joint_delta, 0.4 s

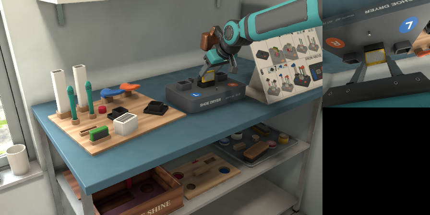R joints 13 -9 119 5 30 -8, 677 -130 121, 64 -10 -76, 15 99 0, 55. Camera -53 698 471, 71 -57 -41, -64 -77 -3

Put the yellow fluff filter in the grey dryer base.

R500506516504479496490
